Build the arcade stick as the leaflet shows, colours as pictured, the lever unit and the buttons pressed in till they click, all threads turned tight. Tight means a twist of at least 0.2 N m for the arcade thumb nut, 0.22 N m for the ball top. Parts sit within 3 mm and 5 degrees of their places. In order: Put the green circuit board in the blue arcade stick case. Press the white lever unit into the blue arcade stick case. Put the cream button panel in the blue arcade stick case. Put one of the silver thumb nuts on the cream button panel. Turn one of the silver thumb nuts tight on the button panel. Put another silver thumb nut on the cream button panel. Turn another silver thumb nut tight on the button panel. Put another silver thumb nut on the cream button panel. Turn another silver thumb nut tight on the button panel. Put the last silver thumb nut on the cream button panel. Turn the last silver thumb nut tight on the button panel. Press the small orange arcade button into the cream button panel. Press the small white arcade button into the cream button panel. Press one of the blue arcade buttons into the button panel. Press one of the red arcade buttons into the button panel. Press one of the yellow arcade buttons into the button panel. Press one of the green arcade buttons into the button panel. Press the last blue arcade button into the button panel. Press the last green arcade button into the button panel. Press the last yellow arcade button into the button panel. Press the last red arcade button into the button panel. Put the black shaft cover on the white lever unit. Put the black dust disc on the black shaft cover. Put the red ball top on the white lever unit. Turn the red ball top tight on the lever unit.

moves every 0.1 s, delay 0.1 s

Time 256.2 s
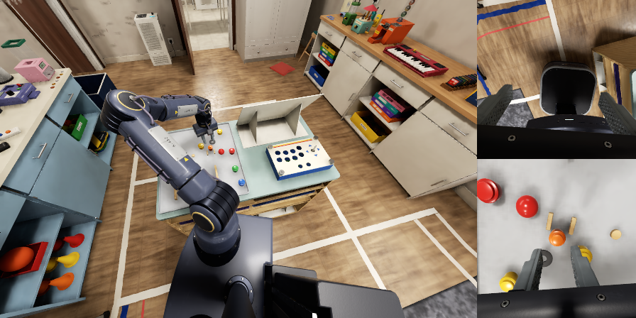C557 R462675390501600500414500449035e429576331 L385603212500600500512500599110e450538168 E417557

hold
R501504499
R501510498500500501500
R501519498
R501524498
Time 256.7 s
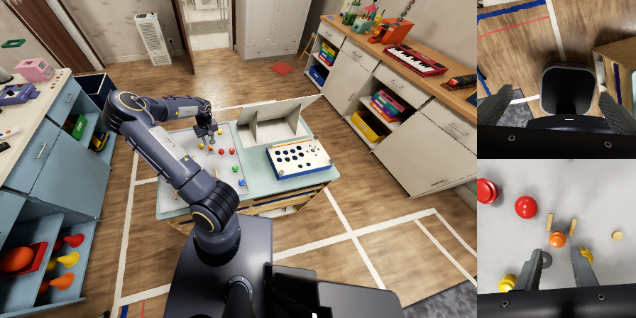C557 R462677390500600500414500449035e429577332 L385603212500600500512500599110e450538168 E417557

R500521498
R500515499500500500465
R500507499
R501503500
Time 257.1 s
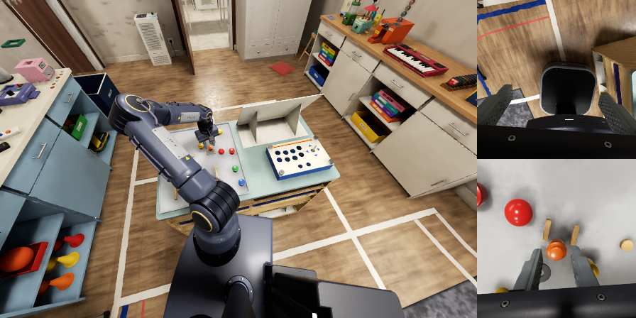C557 R462686389500600500414500449035e429581335 L385603212500600500512500599110e450538168 E417557

hold
hold
hold
hold
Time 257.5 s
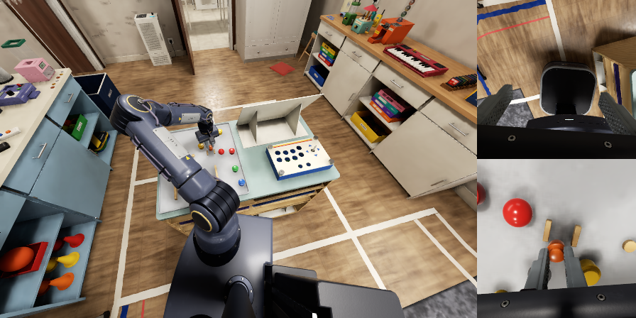C557 R462687390500600500414500450017e429582336 L385603212500600500512500599110e450538168 E417557

hold
hold
R501492499
R503484498e499493493
R509475495
